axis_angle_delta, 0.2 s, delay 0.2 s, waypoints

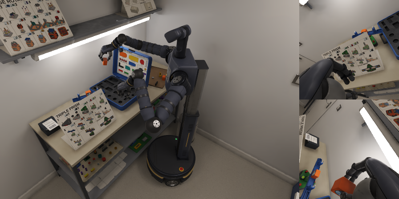R 611 -145 477, 26 -19 -95, 95 25 21, 24, tips 15 27 124, 24 66 125, 7 66 125, -10 43 56, -22 42 51. L 437 204 388, -1 0 -100, -94 34 0, 21, tips 15 -29 125, 24 -65 125, 7 -65 125, -10 -41 66, -21 -39 60. Base. Camera 316 1215 1192, -4 -77 -64, -100 3 2

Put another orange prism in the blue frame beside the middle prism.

right position: -0.1 -0.2 0.0; rotation: 0.69 -0.71 0.14 0.1; gripper: 0.9; thumb: 0.3 2.6 -0.9; index: -0.2 -1.3 -0.4; middle: -0.1 -1.0 -0.4; ring: -0.1 -0.1 0.0; little: 0.1 -0.1 0.1
left position: 0.0 -0.1 0.0; rotation: 0.18 -0.04 0.98 0.3; gripper: 2.2; thumb: 0.0 0.0 0.0; index: 0.0 0.0 -0.1; middle: 0.0 0.0 0.0; little: -0.1 0.0 -0.1
base: 0.0 0.0 7.8
